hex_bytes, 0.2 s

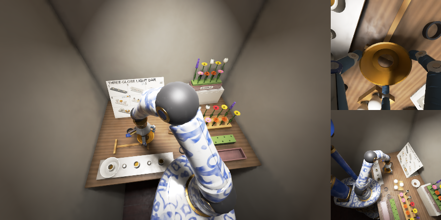R -130 685 321, 0 100 2, -8 -2 100, 103, tips 0 -61 147, 52 29 147, -51 29 147. Base. Camera 777, 0 79 61, 100 0 0

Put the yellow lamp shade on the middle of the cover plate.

8F055779C8008057F260E800800800800800800800800800800800800
